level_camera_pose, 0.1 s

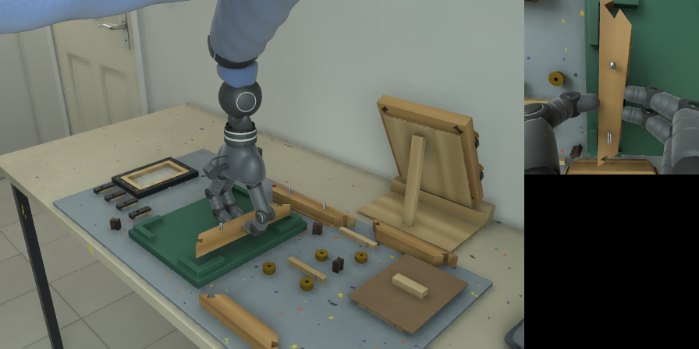R -50 551 893, -3 100 -2, -68 0 74, 27, tips 0 -26 158, 15 23 160, -15 24 160. Base. Camera 614, -1 44 90, 100 1 0
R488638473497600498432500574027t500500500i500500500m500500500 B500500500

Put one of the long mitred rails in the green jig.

R488639473496600498432499574012t500506498i500494498m500494498
